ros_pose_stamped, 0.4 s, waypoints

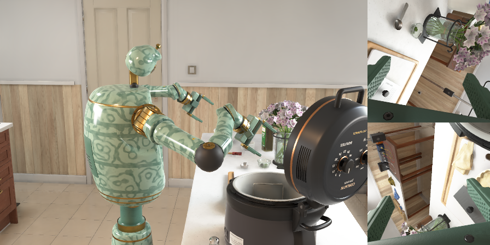R 483 -308 341, 82 0 -58, -58 0 -82, 100. L 484 308 342, 82 0 -58, 58 1 82, 100. Base. Camera -351 -1681 792, 33 92 -23, 94 -34 0
right_pose: {position: {x: 0.4834, y: -0.3083, z: 0.3412}, orientation: {x: -0.628, y: 0.628, z: -0.326, w: 0.322}}
right_gripper: {position: 0.1001}
left_pose: {position: {x: 0.4842, y: 0.3077, z: 0.3422}, orientation: {x: 0.626, y: 0.630, z: 0.325, w: 0.327}}
left_gripper: {position: 0.0996}
base: {forward: 0.0000, left: 0.0000, turn_left: 0.000}

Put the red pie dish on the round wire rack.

right_pose: {position: {x: 0.5130, y: -0.2873, z: 0.3939}, orientation: {x: -0.733, y: 0.598, z: -0.220, w: 0.239}}
left_pose: {position: {x: 0.4819, y: 0.2013, z: 0.2986}, orientation: {x: 0.598, y: 0.722, z: 0.232, w: 0.260}}
base: {forward: 0.0001, left: 0.0001, turn_left: -0.001}
